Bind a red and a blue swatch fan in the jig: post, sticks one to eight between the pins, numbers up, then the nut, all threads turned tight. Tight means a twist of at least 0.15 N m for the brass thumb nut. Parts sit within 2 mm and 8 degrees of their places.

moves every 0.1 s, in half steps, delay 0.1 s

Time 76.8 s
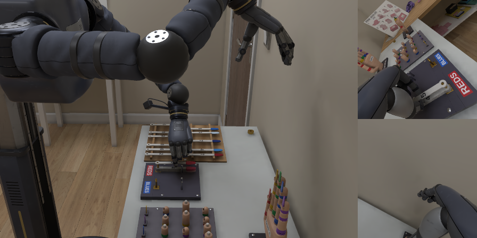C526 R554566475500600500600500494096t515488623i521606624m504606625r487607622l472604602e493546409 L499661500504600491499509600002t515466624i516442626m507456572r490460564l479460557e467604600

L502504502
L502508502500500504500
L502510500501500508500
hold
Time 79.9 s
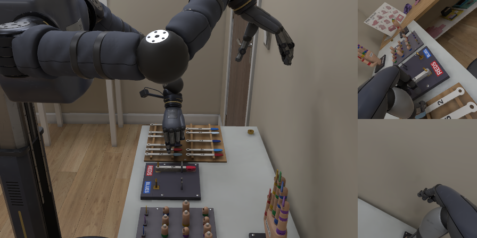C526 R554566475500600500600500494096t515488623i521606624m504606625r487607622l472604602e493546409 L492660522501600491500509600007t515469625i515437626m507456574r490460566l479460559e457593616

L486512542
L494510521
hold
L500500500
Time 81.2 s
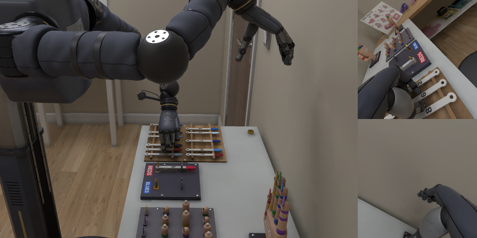C526 R554566475500600500600500494096t515488623i521606624m504606625r487607622l472604602e493546409 L489668532500600491501509600007t515469625i515438626m507456574r490460566l479460559e451591620

Lt500496500i501506500
Lt500495500i501507500
Lt500495500i501507500
Lt500499499i500503499
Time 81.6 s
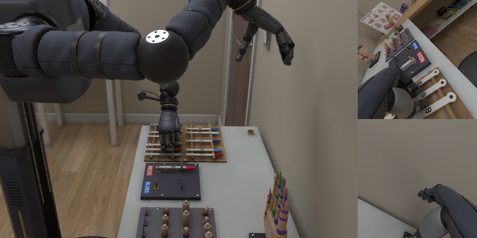C526 R554566475500600500600500494096t515488623i521606624m504606625r487607622l472604602e493546409 L489668532500600491501509600002t515466625i516442626m507456574r490460566l479460559e451591620

Lt501498499i501504498m500500499r500500499
L500492500l500500499
L500480500m500500498r500499498
L502456498t500497499
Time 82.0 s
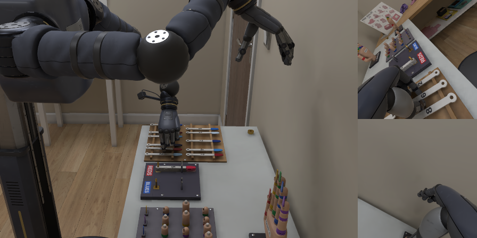C526 R554566475500600500600500494096t515488623i521606624m504606625r487607622l472604602e493546409 L489667532500600491501509600002t515467625i516443625m507456573r490460565l478460559e451590620

L503440490500500498500
L512450459
L524470427500500498500
L531486410
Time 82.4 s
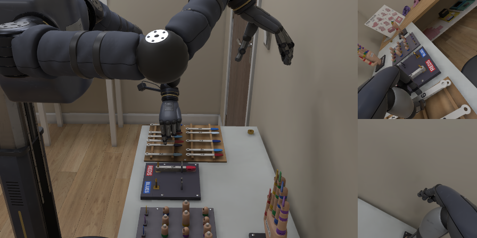C526 R554566475500600500600500494096t515488623i521606624m504606625r487607622l472604602e493546409 L491656526501600491501509600002t515467624i516443625m507456572r490459564l478460558e453588621

L532496408500500498500
L529500414e551538436
L522504425500500498500
L516514448
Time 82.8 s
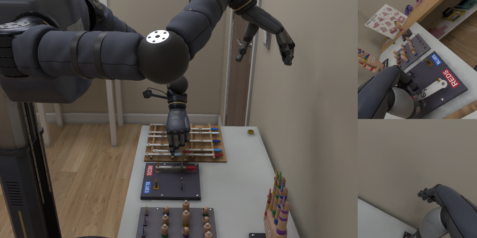C526 R554566475500600500600500494096t515488623i521606624m504606625r487607622l472604602e493546409 L497656506502600491502509600002t515467624i516443625m507456572r490459564l478460558e465598607

L509522471500500498500
L505516487
hold
hold
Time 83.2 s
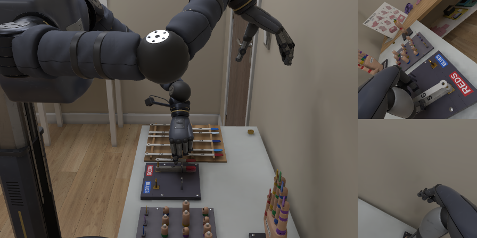C526 R554566475500600500600500494096t515488623i521606624m504606625r487607622l472604602e493546409 L499659500503600491502509600002t515467624i516443625m507456572r490459564l478460558e469602600

hold
L500500500500496498500
L500502500500492498500
L500504500500494500500
L498506500
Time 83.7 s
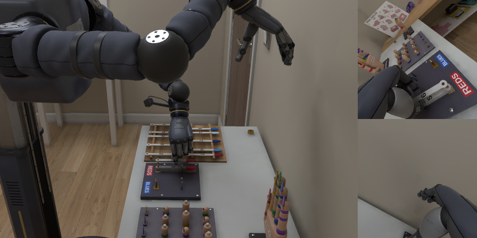C526 R554566475500600500600500494096t515488623i521606624m504606625r487607622l472604602e493546409 L499659500504600491499509600002t515467624i516443625m507456572r490459564l478460558e468603600

L498506500
L500506500
L500504498
L500502496
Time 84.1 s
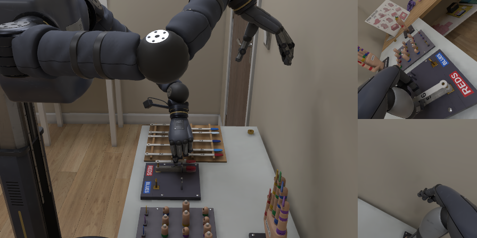C526 R554566475500600500600500494096t515488623i521606624m504606625r487607622l472604602e493546409 L499661500504600491498509600002t515467624i516443625m507456572r490459564l478460558e467603600

L502502498
L502500502
L500500504
L498500504
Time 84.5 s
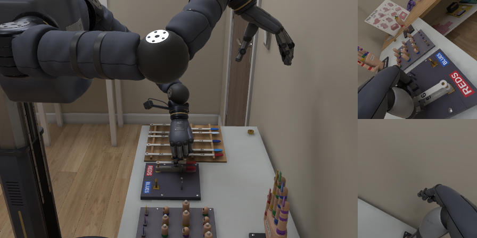C526 R554566475500600500600500494096t515488623i521606624m504606625r487607622l472604602e493546409 L500661500504600491498509600002t515467624i516443625m507456572r490459564l478460558e467604600

L496500500
L496500498
L498502496
L502504496
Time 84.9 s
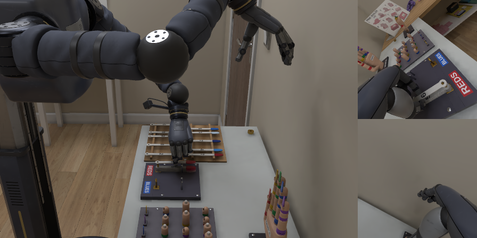C526 R554566475500600500600500494096t515488623i521606624m504606625r487607622l472604602e493546409 L499661501504600491498509600002t515467624i516443625m507456572r490459564l478460558e467604600

L502504500
L502504502
L502506502500498502500
L502508500498498504500
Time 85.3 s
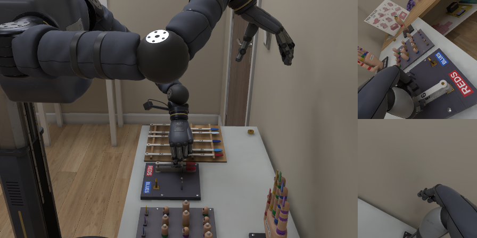C526 R554566475500600500600500494096t515488623i521606624m504606625r487607622l472604602e493546409 L499662500504600491498509600002t515467624i516443625m507456572r490459564l478460558e467604600

L502506500498500504500
hold
hold
L500504500
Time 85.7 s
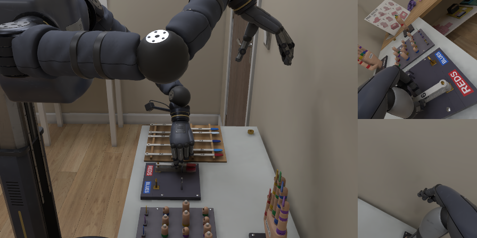C526 R554566475500600500600500494096t515488623i521606624m504606625r487607622l472604602e493546409 L500663500501600491497509600002t515467624i516443625m507456572r490459564l478460558e467604599

L500508500502500498500
L498506500
L496502500
L496500500
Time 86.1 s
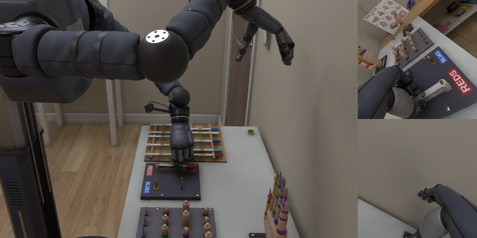C526 R554566475500600500600500494096t515488623i521606624m504606625r487607622l472604602e493546409 L500664500502600491497509600002t515467624i516443625m507456572r490459564l478460558e467605599

hold
L500502500
L502504500i500502500l500500499
Lt500499500i500501500l500500499
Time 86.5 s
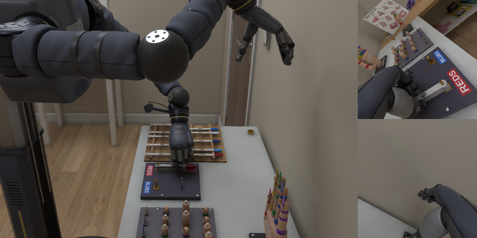C526 R554566475500600500600500494096t515488623i521606624m504606625r487607622l472604602e493546409 L499665500502600491497509600002t515467624i516443625m507456572r490459564l478460558e467605599

Lt500501500i500499500l500500501
Lt500503500i500498499l500500501
Lt500504500i500497500
Lt500504500i499496500
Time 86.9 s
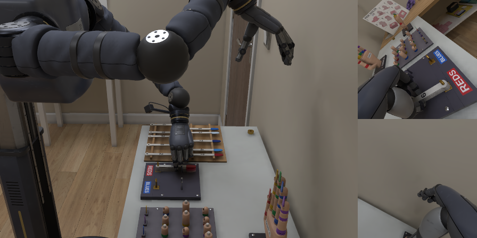C526 R554566475500600500600500494096t515488623i521606624m504606625r487607622l472604602e493546409 L499665500502600491497509600004t515468624i516442626m507456572r490459564l478460558e467605599

Lt500501500i499495500m500500501r500500501
Lm500500502l501500501
Lr500500502
L498488500r500501501
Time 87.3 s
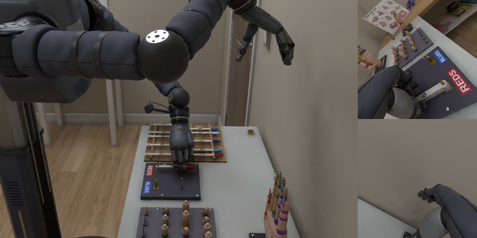C526 R554566475500600500600500494096t515488623i521606624m504606625r487607622l472604602e493546409 L499665500502600491497509600009t515471624i516437625m507456573r490459564l478460559e467605599

L500474502r500501501
L507454507
L518440516498502502500
L542456538
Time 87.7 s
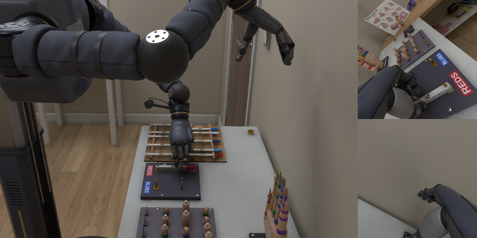C526 R554566475500600500600500494096t515488623i521606624m504606625r487607622l472604602e493546409 L500659501502600491497509600009t515470624i515436625m507456574r490460566l479460559e468603600

L567480559500502502500
L578494570t500498500i500501500r500500499l500500499
L576500570500504500500r499500500l500501500
L567514563500504500500t500498500i500501500r500500499
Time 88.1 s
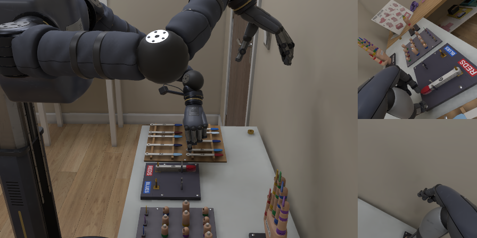C526 R554566475500600500600500494096t515488623i521606624m504606625r487607622l472604602e493546409 L513653512501600491499509600009t515470624i515436625m507456574r490460566l479460559e470596605

L556528552t500499500i499500500r500500501l500500501
L533538531i500501500
L511540511500502500500
L502526502
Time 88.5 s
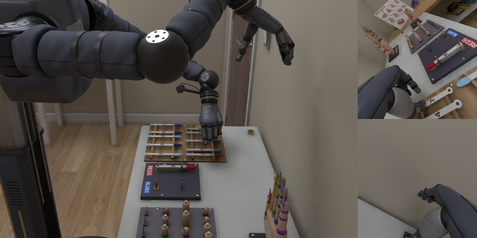C526 R554566475500600500600500494096t515488623i521606624m504606625r487607622l472604602e493546409 L525658524500600491500509600007t515468624i515437625m507456574r490460566l479461560e471596604

L500508498502500500500
hold
hold
L500516500
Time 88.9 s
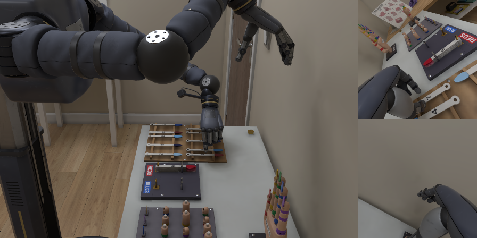C526 R554566475500600500600500494096t515488623i521606624m504606625r487607622l472604602e493546409 L525662524500600491501509600006t515468624i516438625m507456574r490460566l479461560e471598602

L498532498
L498530498
L500520500
L500510498
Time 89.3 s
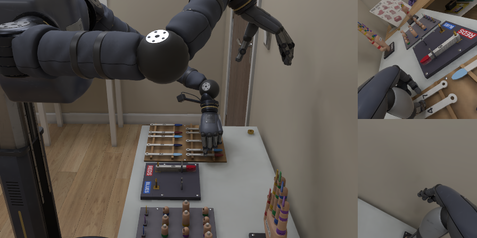C526 R554566475500600500600500494096t515488623i521606624m504606625r487607622l472604602e493546409 L525667523500600491501509600006t515468624i516438625m507456574r490460566l479461560e471600601

hold
hold
Lt500496500i500503500
Lt500495500i500504500
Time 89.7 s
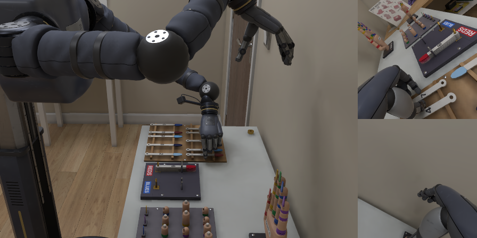C526 R554566475500600500600500494096t515488623i521606624m504606625r487607622l472604602e493546409 L525668523500600491501509600006t515468624i516438625m507456574r490460566l479461560e471600600

Lt500495500i500504500
hold
L500498500t500498499r500500499l500500499
L500492500m500501499r500500498l500500498
L498480500m500501498
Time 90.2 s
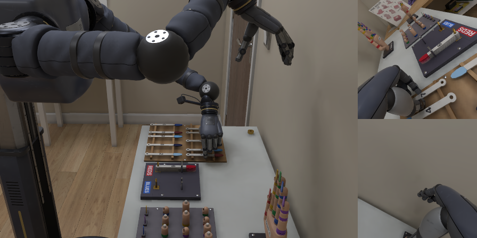C526 R554566475500600500600500494096t515488623i521606624m504606625r487607622l472604602e493546409 L525668523500600491501509600002t515465625i516440626m507456574r490460566l479461560e471600600

L496456498r500499498e504478518
L489440491e504472522
L467450471500500498500e498482518
L442470448
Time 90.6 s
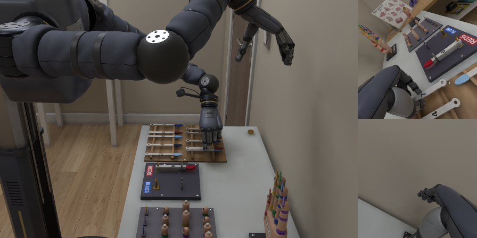C526 R554566475500600500600500494096t515488623i521606624m504606625r487607622l472604602e493546409 L524659523500600491501509600001t515465624i516441626m507457572r490459564l478461558e471596604

L429486437500500498500
L426496434
L431502437500500498500
L440506446
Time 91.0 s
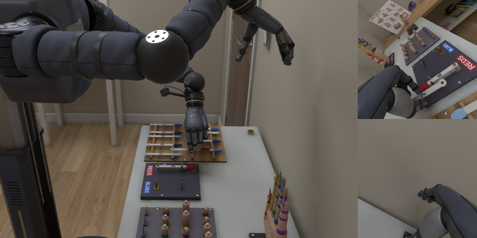C526 R554566475500600500600500494096t515488623i521606624m504606625r487607622l472604602e493546409 L509655510502600491501509600001t515465624i516441626m507457572r490459564l478461558e470597604

L456514463
L474522479
L489516491
L498506498
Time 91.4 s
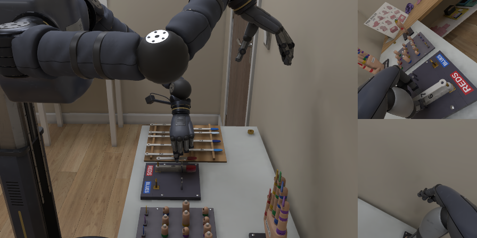C526 R554566475500600500600500494096t515488623i521606624m504606625r487607622l472604602e493546409 L500658501503600492501508600001t515465624i516441626m507457572r490459564l478461558e469602601

hold
hold
L500504498500498498500
L500508498
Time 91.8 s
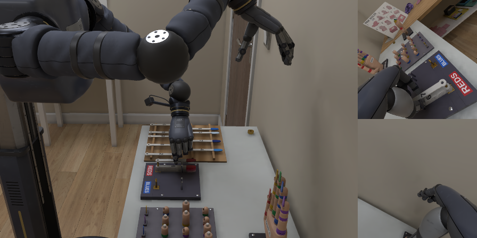C526 R554566475500600500600500494096t515488623i521606624m504606625r487607622l472604602e493546409 L499659501503600491501509600001t515465624i516441626m507457572r490459564l478461558e469602600

L500508498
L500506500
L500504498
hold
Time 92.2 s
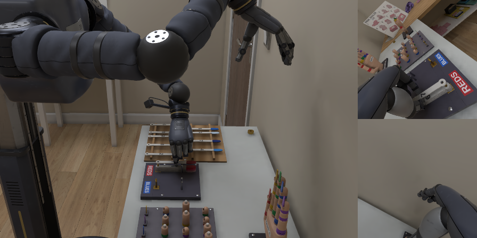C526 R554566475500600500600500494096t515488623i521606624m504606625r487607622l472604602e493546409 L499661500504600491500509600001t515465624i516441626m507457572r490459564l478461558e468603600

L500502500
L502502502
L500502504
L498500504
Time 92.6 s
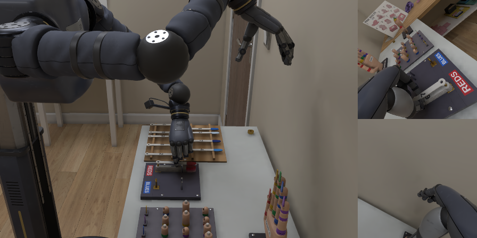C526 R554566475500600500600500494096t515488623i521606624m504606625r487607622l472604602e493546409 L500661500504600491500509600001t515465624i516441626m507457572r490459564l478461558e468603600

L496500502
L496502498
L498502496
L502502496
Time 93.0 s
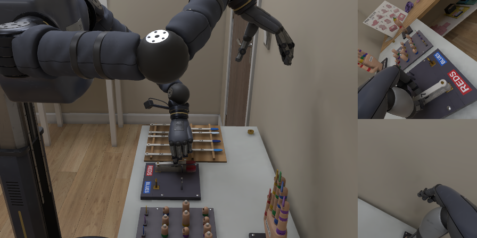C526 R554566475500600500600500494096t515488623i521606624m504606625r487607622l472604602e493546409 L499661501504600491500509600001t515465624i516441626m507457572r490459564l478461558e468603600

L502504500
L500504502
L500506502
L502508500500500502500
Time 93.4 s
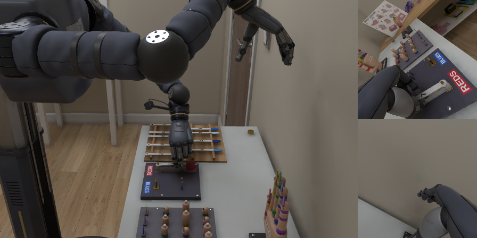C526 R554566475500600500600500494096t515488623i521606624m504606625r487607622l472604602e493546409 L499662501504600491500509600001t515465624i516441626m507457572r490459564l478461558e468603600

hold
hold
hold
L500502500500500496500
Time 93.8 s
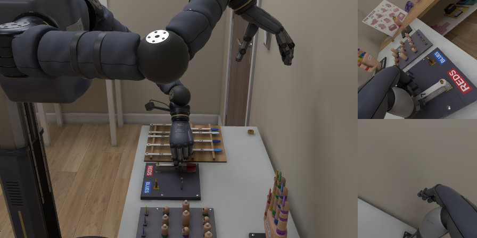C526 R554566475500600500600500494096t515488623i521606624m504606625r487607622l472604602e493546409 L500663501503600491500509600001t515465624i516441626m507457572r490459564l478461558e468604599

L500506500499500494500
L498506500
L496502500500500498500
hold
